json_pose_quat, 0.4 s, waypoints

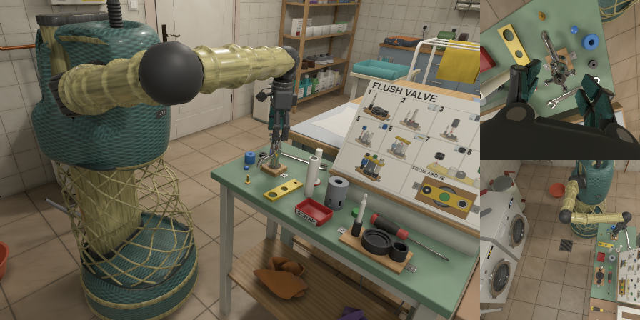R 618 71 155, 0 0 -100, -46 89 0, 73. Camera 880 -894 587, -33 81 -48, 92 40 3
{"arm": {"position": [0.618, 0.071, 0.155], "rotation": [0.001, 0.239, -0.971, 0.000], "gripper": 0.073}}

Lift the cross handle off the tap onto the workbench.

{"arm": {"position": [0.617, 0.070, 0.146], "rotation": [0.001, 0.213, -0.977, 0.000]}}
